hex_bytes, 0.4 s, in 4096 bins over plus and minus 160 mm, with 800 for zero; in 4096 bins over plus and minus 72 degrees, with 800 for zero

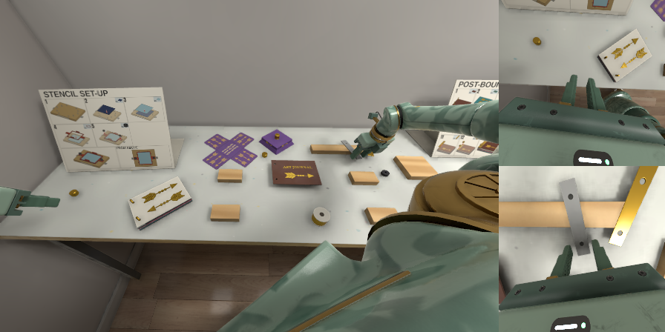R 443 503 527, -4 97 22, 98 0 21, 38. L -478 367 226, 8 88 47, 98 0 -17, 19. Base. Head -34 47. Camera 537, 0 73 68, 100 0 0

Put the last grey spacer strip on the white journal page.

7F97FE7FD800800800FFF800800800800800800D33800800800800800
